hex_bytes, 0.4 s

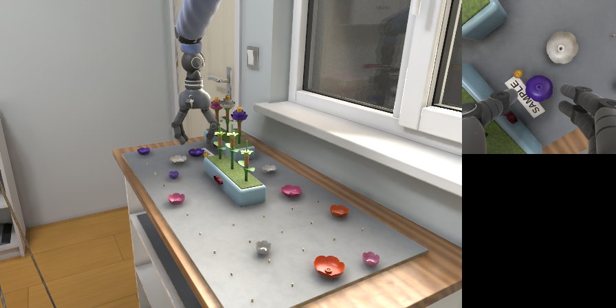R -124 394 1216, 0 100 0, -98 0 21, 68, tips 0 -46 177, 15 44 178, -15 44 178. Base. Camera 469, 0 35 94, 100 0 0

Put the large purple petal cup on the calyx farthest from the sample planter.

8087FD88B8008008008BF800800800800800800800800800800800800
